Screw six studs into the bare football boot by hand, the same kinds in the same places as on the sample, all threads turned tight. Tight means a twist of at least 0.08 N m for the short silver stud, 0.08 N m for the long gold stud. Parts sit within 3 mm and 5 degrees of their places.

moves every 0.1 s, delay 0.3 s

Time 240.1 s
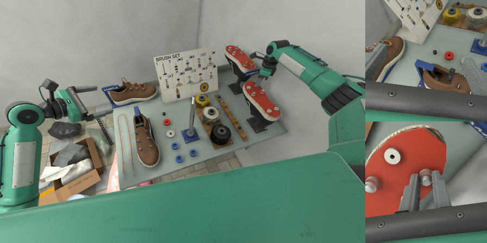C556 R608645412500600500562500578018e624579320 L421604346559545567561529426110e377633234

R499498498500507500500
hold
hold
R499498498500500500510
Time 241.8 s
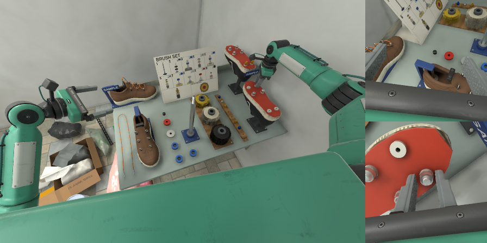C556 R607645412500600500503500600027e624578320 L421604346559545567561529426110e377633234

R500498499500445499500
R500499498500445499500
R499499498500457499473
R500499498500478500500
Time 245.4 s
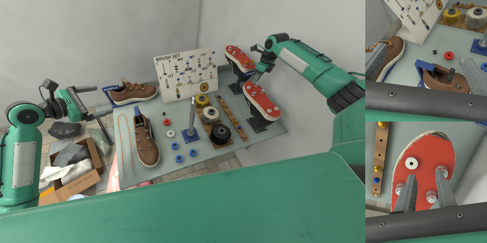C556 R596637408500600500556500583027e626576319 L421604346559545567561529426110e377633234

R453504489500460500500e487502511
R462509497500460500500e483505513
R472518504500463500500e480508514
R483531510500476500500
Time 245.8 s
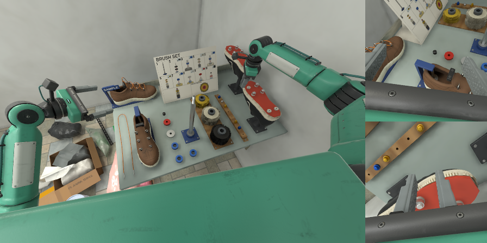C556 R577638403500600500501500600027e624578321 L421604346559545567561529426110e377633234

R491542512
R495550513
R496552514
R495549514
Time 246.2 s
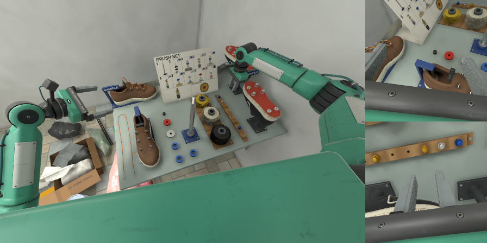C556 R569650406500600500466500594027e616583325 L421604346559545567561529426110e377633234

R495543514501500499500
R496531511
R498519507
R500508503e489501505
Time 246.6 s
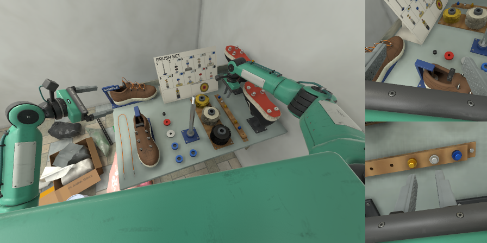C556 R566671412500600500466500594027e603592329 L421604346559545567561529426110e377633234

hold
hold
hold
hold
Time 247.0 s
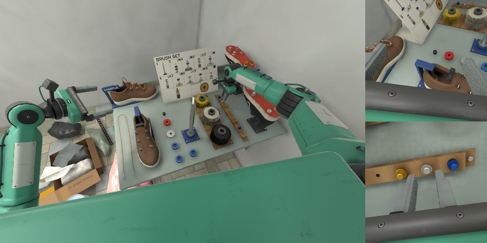C556 R566676414500600500466500594027e599593331 L421604346559545567561529426110e377633234

hold
R501499498
R501500498
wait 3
R501508500
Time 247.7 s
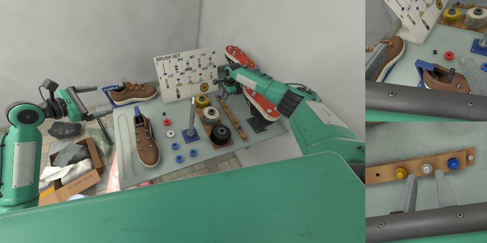C556 R566677414500600500466500594027e599593330 L421604346559545567561529426110e377633234

R501517500
R500520499
R500516499
R501512499
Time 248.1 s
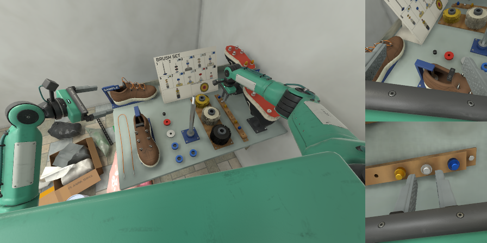C556 R566680414500600500466500594027e597595331 L421604346559545567561529426110e377633234

R500507499
R499502499
R500500499500500500473
hold
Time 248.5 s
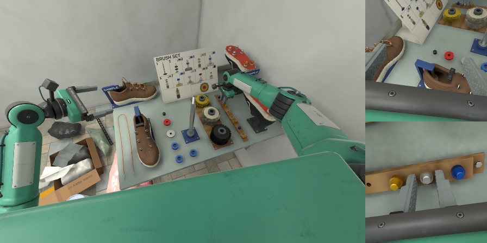C556 R566686415500600500466500594027e594598331 L421604346559545567561529426110e377633234

hold
hold
hold
hold
hold
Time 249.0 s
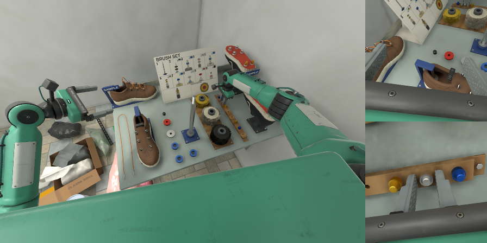C556 R566687415500600500466500594027e593598331 L421604346559545567561529426110e377633234

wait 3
R500494498
R500488498
R501477499
R500467499
